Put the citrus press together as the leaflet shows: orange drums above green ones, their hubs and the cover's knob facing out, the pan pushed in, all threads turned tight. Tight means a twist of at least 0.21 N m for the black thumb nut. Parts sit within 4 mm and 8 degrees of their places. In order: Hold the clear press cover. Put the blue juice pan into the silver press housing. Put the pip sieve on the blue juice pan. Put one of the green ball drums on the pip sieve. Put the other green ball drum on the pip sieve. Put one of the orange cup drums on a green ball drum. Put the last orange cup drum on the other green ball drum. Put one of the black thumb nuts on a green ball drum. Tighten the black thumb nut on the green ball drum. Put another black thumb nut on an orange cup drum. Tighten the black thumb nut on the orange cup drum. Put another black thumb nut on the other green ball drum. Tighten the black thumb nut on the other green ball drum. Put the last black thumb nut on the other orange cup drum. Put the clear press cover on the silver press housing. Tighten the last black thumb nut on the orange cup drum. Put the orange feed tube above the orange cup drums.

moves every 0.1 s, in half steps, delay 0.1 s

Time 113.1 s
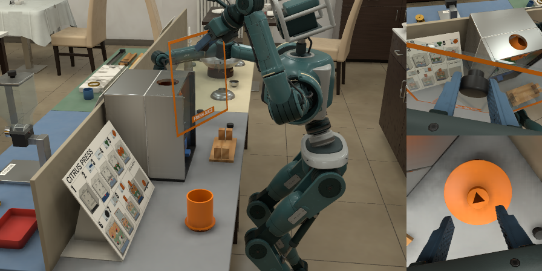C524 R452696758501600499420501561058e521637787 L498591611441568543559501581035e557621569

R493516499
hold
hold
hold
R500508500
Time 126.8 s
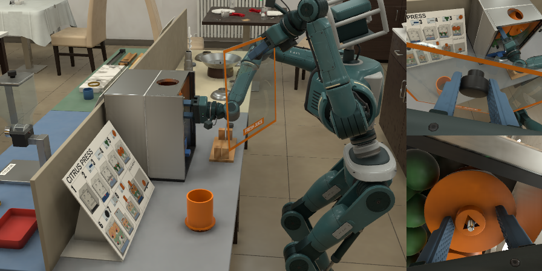C524 R470663674401499511495414449058e556618719 L535591587441568543559501580035e594621544

R513502499
R535502497
R552498494499502498500
R564494492498502496500
R560486492499500494500
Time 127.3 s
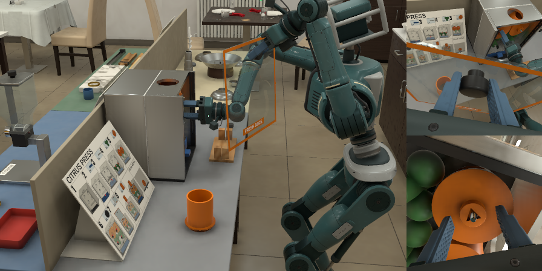C524 R477664673401500512494414450058e557616719 L535591587441568543559501580035e594621544

R541476496499500489500
R521464497498502480500
R511448499495502471500
R506432499495500462500
R506420499495500457500
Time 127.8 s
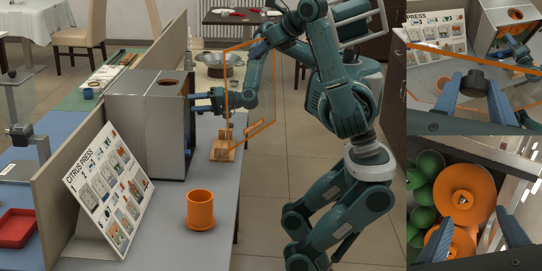C524 R487656672402515513481415452058e561605725 L535591587441568543560501580035e594621544

R506414499496500455500
R506414499495498453500
R506420499494498455500
R507430501495500462500
R507446501497500470500
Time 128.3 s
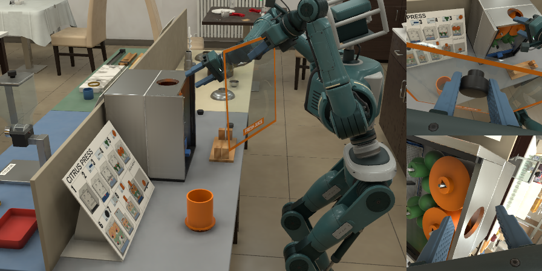C524 R488634672417554510447428455058e568595733 L535591587441568543559501580035e594621544

R504460500496498477500
R503476501499500485500
hold
R500500500500500500500
R500500500
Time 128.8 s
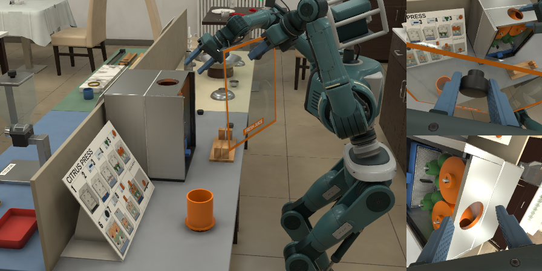C524 R490624671429570509434438457058e569594731 L535591587441568543559501580035e594621544

hold
hold
B501499500
B505496500
B512491500
B520485500
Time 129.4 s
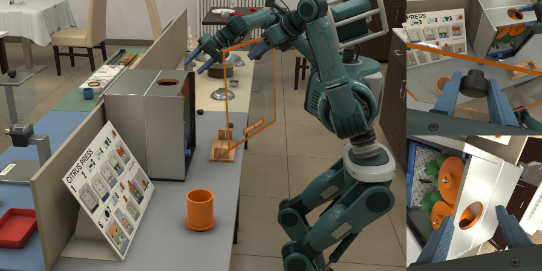C524 R489624672428569509435438457058e568594732 L534591587441568543559501580035e593621545

B528479500
B534474500
B539469500
B542467500
B544465500
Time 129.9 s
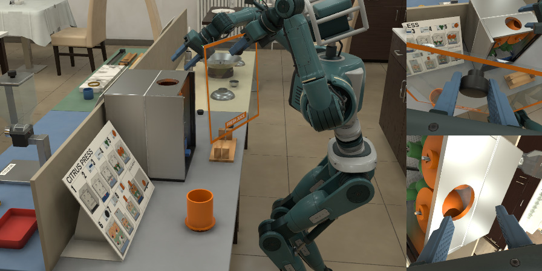C524 R475624686428569509435438457058e554594746 L520591601441568543559501580035e579621559

B545465500
B544466500
B540469500
B535473500
B530477500
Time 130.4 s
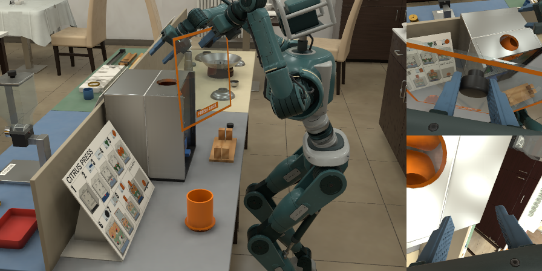C524 R453625708428569509435438457058e533594767 L498591623441568543559501580035e558621580

B523483500
B515489500
B506495501
hold
hold
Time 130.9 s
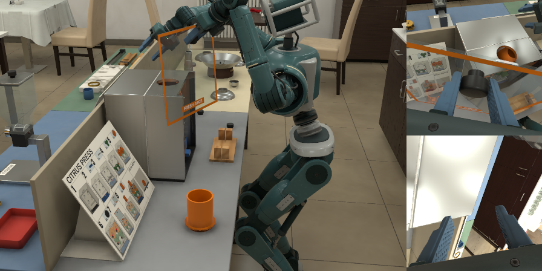C524 R443625717428569508435438457058e523594776 L489591633441568543559501580035e548621590

hold
hold
hold
hold
R509494509500500500493
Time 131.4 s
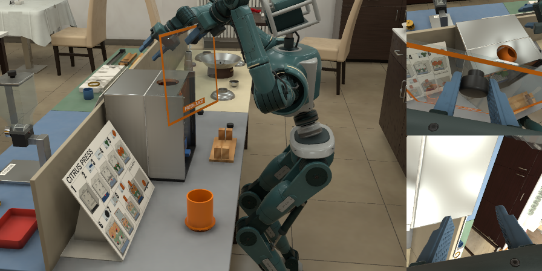C524 R444625716428569509435438457058e523594776 L490591632441568543559501580035e549621590

R519492517
R526500536500500496500
R531514552500500491500
R529534569499500485500
R525550582497500481500
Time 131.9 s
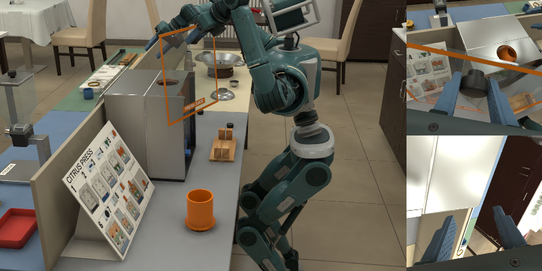C524 R449625724430571508433440457051e525592785 L489591632441568543559501580035e549621590

R518562586497500479500
R512568585497500479500
R510574581497500479500
R508576580497500479500
R505576579499500478500e507536553
